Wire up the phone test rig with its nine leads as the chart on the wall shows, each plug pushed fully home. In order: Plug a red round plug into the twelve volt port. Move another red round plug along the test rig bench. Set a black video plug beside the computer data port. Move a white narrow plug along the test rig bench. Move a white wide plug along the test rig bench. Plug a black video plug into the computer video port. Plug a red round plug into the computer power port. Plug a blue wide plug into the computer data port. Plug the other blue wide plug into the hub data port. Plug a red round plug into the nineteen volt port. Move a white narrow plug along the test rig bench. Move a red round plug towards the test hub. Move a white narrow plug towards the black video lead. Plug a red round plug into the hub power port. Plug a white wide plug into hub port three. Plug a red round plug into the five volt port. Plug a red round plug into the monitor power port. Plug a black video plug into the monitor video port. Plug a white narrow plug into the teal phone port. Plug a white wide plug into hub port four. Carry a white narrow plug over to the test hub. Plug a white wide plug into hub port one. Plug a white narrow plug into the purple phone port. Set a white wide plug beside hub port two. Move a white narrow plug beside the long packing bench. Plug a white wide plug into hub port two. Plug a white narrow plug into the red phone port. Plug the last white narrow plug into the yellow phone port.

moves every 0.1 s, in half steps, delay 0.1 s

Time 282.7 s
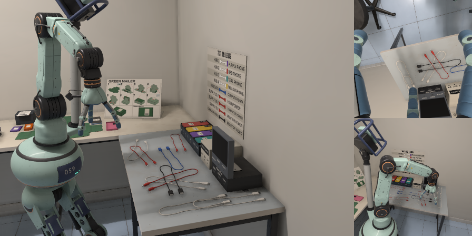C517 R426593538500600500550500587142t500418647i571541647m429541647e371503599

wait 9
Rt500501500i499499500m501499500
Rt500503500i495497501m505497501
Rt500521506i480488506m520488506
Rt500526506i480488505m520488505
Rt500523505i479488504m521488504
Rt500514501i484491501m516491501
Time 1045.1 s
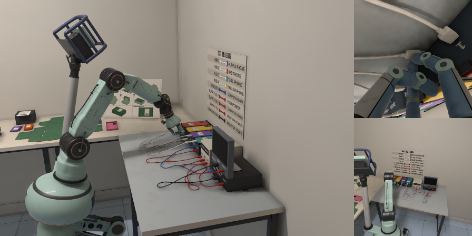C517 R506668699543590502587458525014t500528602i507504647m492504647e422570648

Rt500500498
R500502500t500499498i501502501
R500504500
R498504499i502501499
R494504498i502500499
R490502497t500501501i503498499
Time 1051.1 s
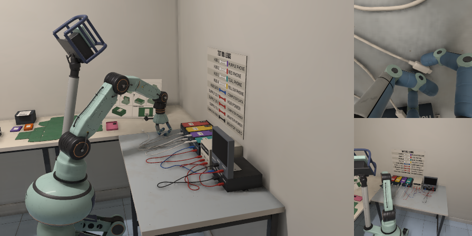C517 R476674723500600500552500585032t500528602i519510632m481511632e424578662

hold
Rm500501501
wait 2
R498502499
R498498499
hold
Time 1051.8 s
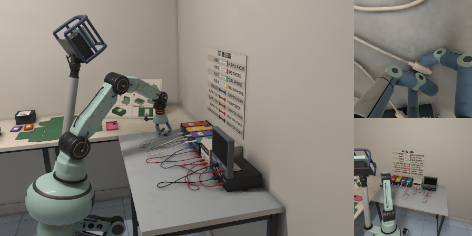C517 R476674722500600500552499585032t500528602i519511632m481511632e424578661

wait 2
Ri493496502m507496502
Ri490495498m509494499
Ri490495498m509494499
Ri489494495m510494496
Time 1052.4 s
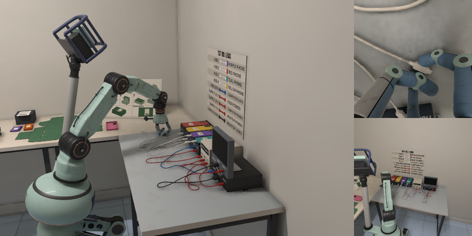C517 R476674722500600500552500585023t500528602i513507633m487507633e424578661

Ri489494494m511494495
Ri488496494m512496494
Rt500500499
Ri488499494
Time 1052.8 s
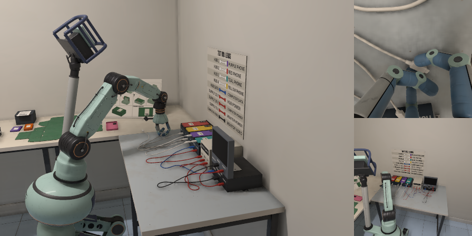C517 R476674722500600500552500585020t500528601i513503633m487503633e424578661

Rt500500501m511499494
hold
hold
R500484500501502498500
R500460500504506498500
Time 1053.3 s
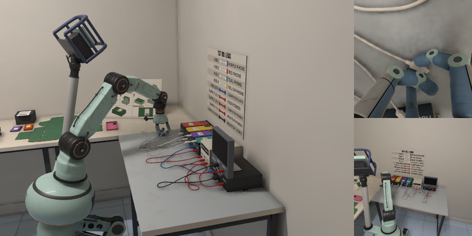C517 R476673722501600501553499585020t500528603i513503633m487503634e424577661

R500432497508510496500
R499414492510512493500
R498404486514510490500
R497404480518508488500
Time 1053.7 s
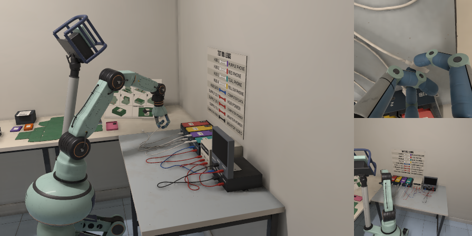C517 R475656721506599508559489580020t500528603i513503633m487503634e417569653

R499406477519506487500
R497406476517506487500
R496408475517506487500
R496410475516506487500
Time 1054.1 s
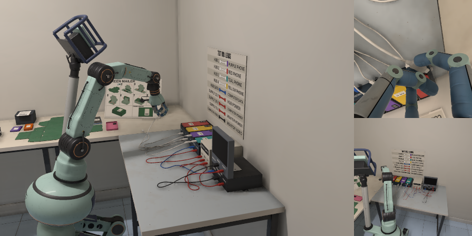C517 R475635716517596521560473575020t500528603i513503633m487503634e407560640

R497408476517506487500
R499406474518506486500
R499410474516506484500
R497410476516506484500
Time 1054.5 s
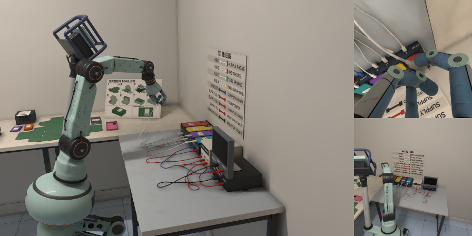C517 R475615711529590532560457567020t500528603i513503633m487503634e397555628

R499408477515504486500
R502408477515504486500
R508406479516506484500
R511410481517506483500
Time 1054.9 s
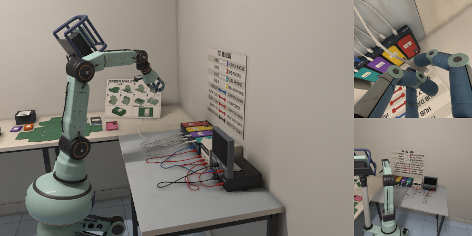C517 R475597707538583540557444560020t500528603i513503633m487503634e391554621

R516410484518506481500
R518410486518508481500
R521410488518508481500
R524410487518506481500
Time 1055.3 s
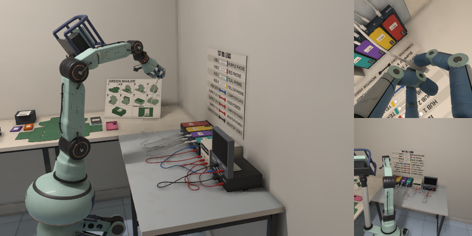C517 R479577703551571548551430549020t500528603i513503633m487503634e386553616

R524410487518506481500
R524408487518508481500
R524410487517508480500
R523412489517506480500
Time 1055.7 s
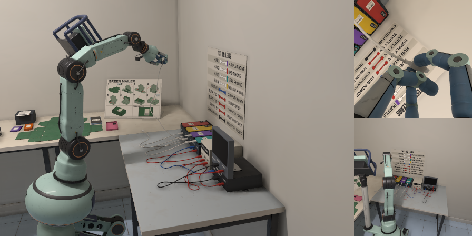C517 R485554700564555554542416535020t500528603i513503633m487503634e384553615

R520410490517506480500
R518408488517506480500
R513408492516504482500
R509416494512502484500
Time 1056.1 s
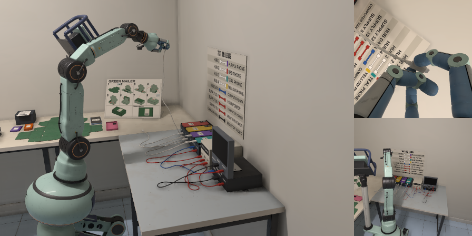C517 R489534698572539557530408524020t500528603i513503633m487503634e384553616

R507434497508500489500
R503456500506500492500
R500480500503500495500
hold
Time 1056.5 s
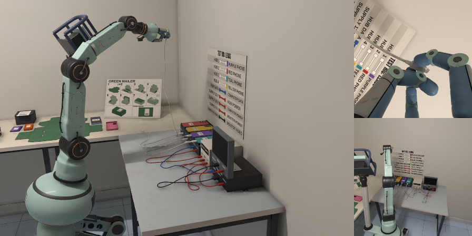C517 R489523698575531559525405520020t500528603i513503633m487503634e386553618

R500500500
hold
hold
hold
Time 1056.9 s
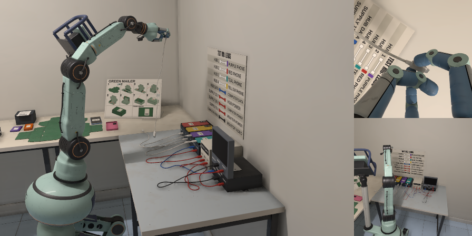C517 R489523698575531559524405519020t500528603i513503633m487503634e386553618

hold
hold
hold
hold
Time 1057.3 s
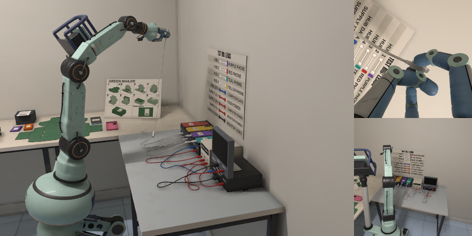C517 R489523698575531559524405519020t500528603i513503633m487503634e386553618

hold
hold
hold
hold
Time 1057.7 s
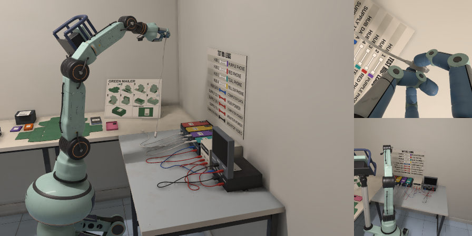C517 R489523698575531559524405519020t500528603i513503633m487503634e386553618

hold
hold
hold
hold
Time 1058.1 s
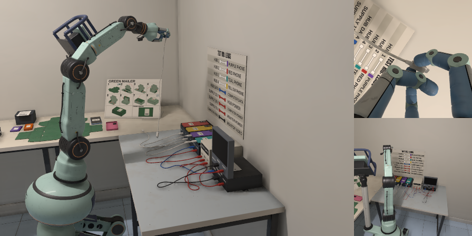C517 R489523698575531559524405519020t500528603i513503633m487503634e386553618

hold
hold
hold
hold
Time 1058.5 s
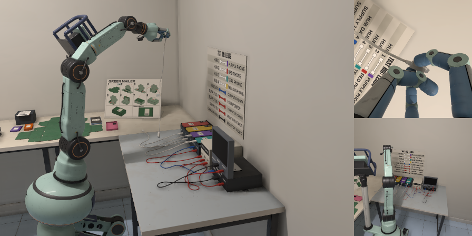C517 R489523698575531559524405519020t500528603i513503633m487503634e386553618

hold
hold
hold
hold
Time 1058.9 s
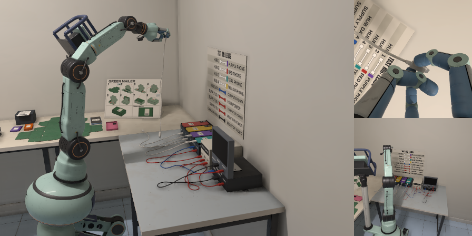C517 R489523698575531559524405519020t500528603i513503633m487503634e386553618

hold
hold
hold
hold
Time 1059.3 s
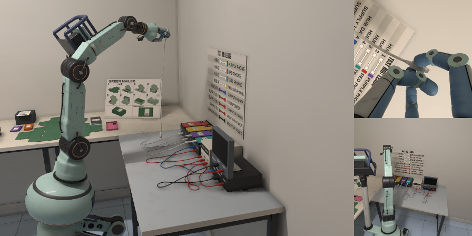C517 R489523698575531559524405519020t500528603i513503633m487503634e386553618

hold
hold
hold
hold
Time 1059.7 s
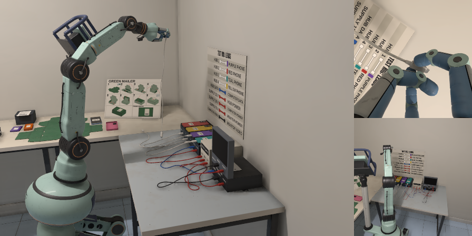C517 R489523698575531559524405519020t500528603i513503633m487503634e386553618

hold
hold
hold
hold
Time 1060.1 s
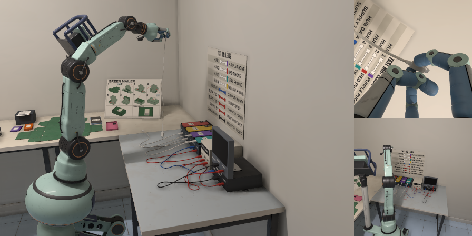C517 R489523698575531559524405519020t500528603i513503633m487503634e386553618

hold
hold
hold
hold
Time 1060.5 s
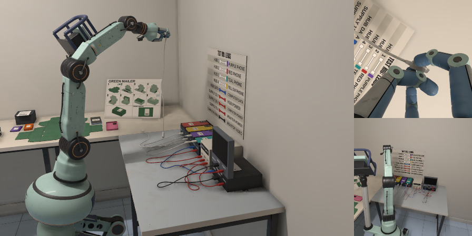C517 R489523698575531559524405519020t500528603i513503633m487503634e386553618

hold
hold
hold
hold
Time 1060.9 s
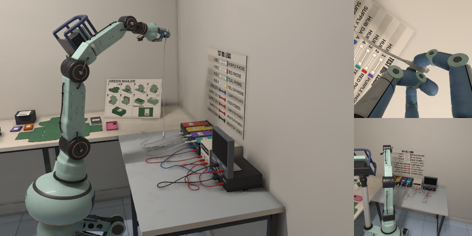C517 R489523698575531559524405519020t500528603i513503633m487503634e386553618

hold
hold
hold
hold
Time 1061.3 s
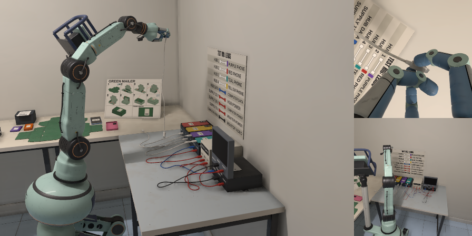C517 R489523698575531559524405519020t500528603i513503633m487503634e386553618

hold
hold
hold
hold
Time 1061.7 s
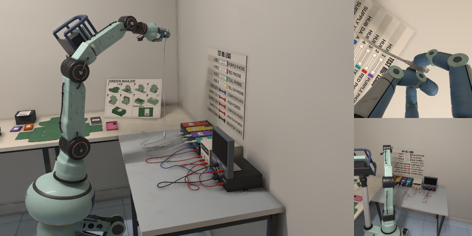C517 R489523698575531559524405519020t500528603i513503633m487503634e386553618

hold
hold
hold
hold
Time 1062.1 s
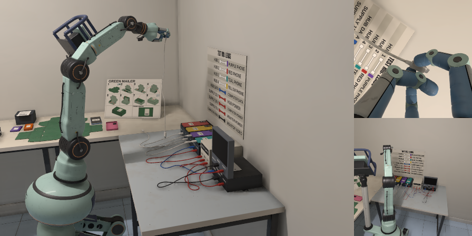C517 R489523698575531559524405519020t500528603i513503633m487503634e386553618

hold
hold
R506514499499500502500
R510532497498500503500
R502554494495500507500
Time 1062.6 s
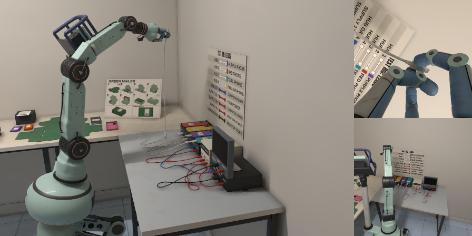C517 R490526698574532559525405520020t500528603i513503633m487503634e386553617

R490570490493500510500
R472574487492500511500
R459572488489498512500
R452566488488494513500
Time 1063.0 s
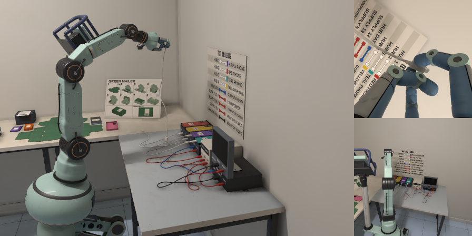C517 R487540696572540557531408525020t500528603i513503633m487503634e379553611

R448564487486492517500
R446562486484492518500
R448560487486492517500
R445562488486490517500
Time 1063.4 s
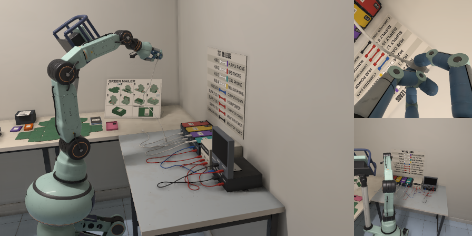C517 R475555693564553556539415535020t500528603i513503633m487503634e373554605

R445560488486490517500
R447560489483490517500
R445562490483490517500
R448564497484490516500
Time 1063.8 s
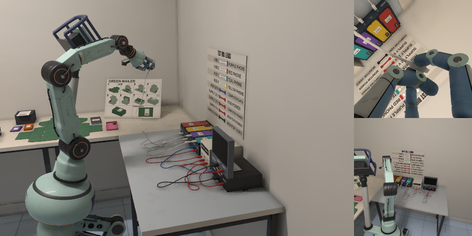C517 R463569690553566554546425547020t500528603i513503633m487503634e370555599

R453566508484490516500
R464564526485490514500
R474564540485490514500
R480564552485488514500
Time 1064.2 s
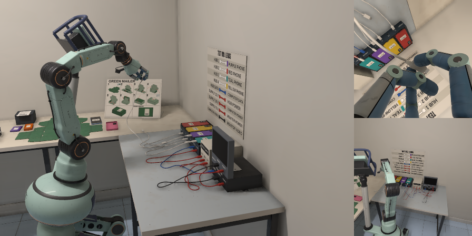C517 R453583693542576549549436558020t500528603i513503633m487503634e375555599

R485562556485488511500
R491564557486488510500
R499564553487490511500
R510568549486498512500
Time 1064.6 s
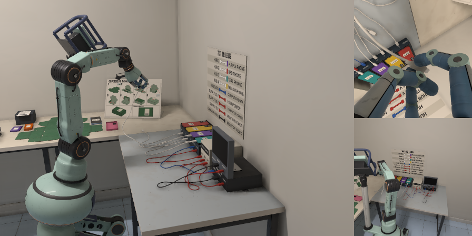C517 R451597705531585543549447569020t500528603i513503633m487503634e384554609

R520570541487508511500
R529572535487514511500
R534570532487518511500
R537570531487518511500
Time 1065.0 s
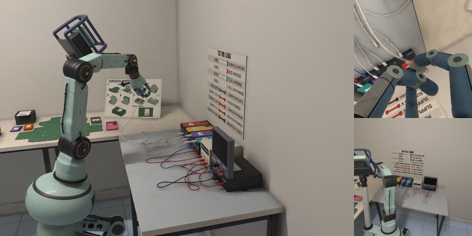C517 R455613714526591532558459571020t500528603i513503633m487503634e393554623

R537570531487516511500
R535570530487516511500
R535570530487518511500
R537572531489518512500
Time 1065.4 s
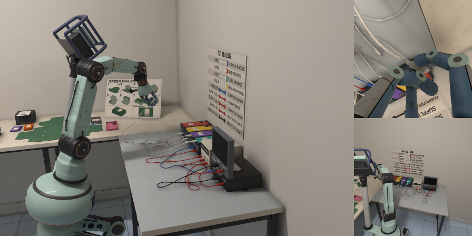C517 R463628720521596520570471566020t500528603i513503633m487503634e403559639

R537572531489518512500
R535572530491518513500
R536572528491516513500
R536574526491516513500
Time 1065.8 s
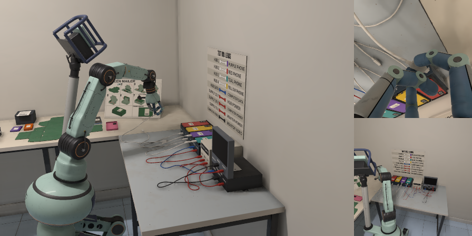C517 R471644727513599510580484557020t500528603i513503633m487503634e414568654

R534576522491516513500
R532574518492516511500
R528570515495514511500
R520556510497510508500
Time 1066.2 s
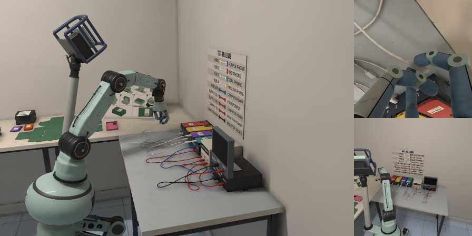C517 R477658730505600502587495549020t500528603i513503633m487503634e422577663

R514538505498506506500
R508518503499504502500
hold
hold
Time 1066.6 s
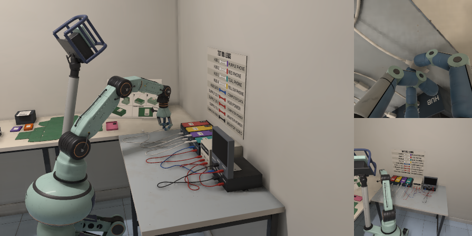C517 R481667732500600500590500544020t500528603i513503633m487503634e427584668

hold
R500512500
R500526500
R500530500
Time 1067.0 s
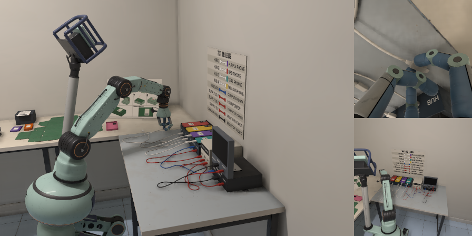C517 R481669732500600500590500544020t500528603i513503633m487503634e427585668

R500524500
R500514500
hold
hold
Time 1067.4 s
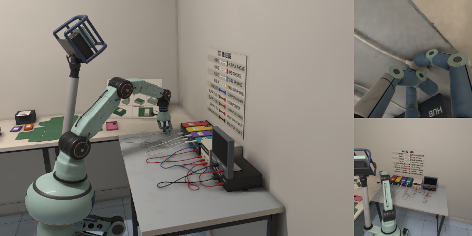C517 R481673732500600500590500544020t500528603i513503633m487503634e428586668

hold
Rt500500498i510507503m490507503
Ri514511507m486511507
Rt500500499i514512507m487512507
Rt500500501i505505505m496505505
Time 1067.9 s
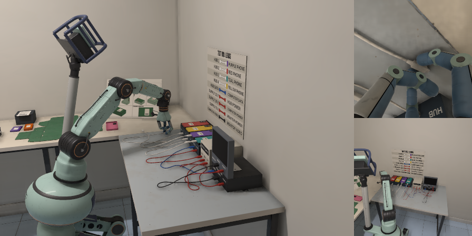C517 R481673732501600500590499544032t500528601i520510637m480510637e427585668

Ri498500504m502501504
Ri492496502m508496502
Ri493495502m507495502
Ri493495502m507494502
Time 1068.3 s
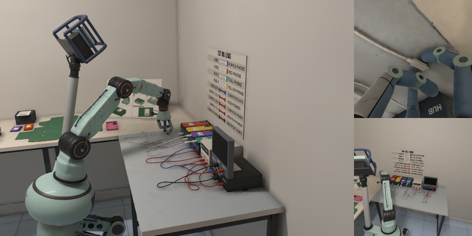C517 R481672732501600500590499544030t500528602i518510640m482510640e427585668

Ri497496502m503496502
Ri503499504m495500504
hold
hold
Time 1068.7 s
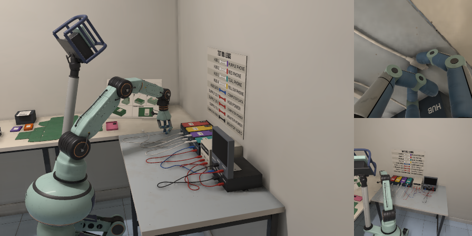C517 R481672732501600501590499544023t500528602i514506641m487506641e427585668

R500488500i504502501m496502501
R502462497500500500500i501500500m501500500
R503440475503506495500t500491510i500501497m501501497
R498440447504514491500t500472521i505504493m495504493
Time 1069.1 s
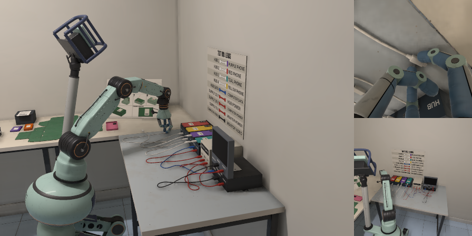C517 R481667731502600501590498543025t500528603i516507642m485507642e425581665

R497460422504520488500t500462523i509506493m491507493
R496480406505522486500t500465517i507505494m493505494
R496492402505524486500t500476509i503503497
R496496402503526485500t500485505m500501498
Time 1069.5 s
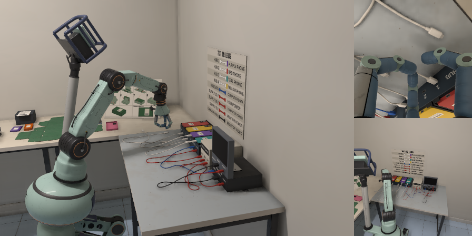C517 R481659717510599504594489532022t500492627i521511634m479512634e419571653

R496498402502524484500
R495498410502520487500i499500500m501500500
R497500429501514491500t500498501
R498500454499508494500
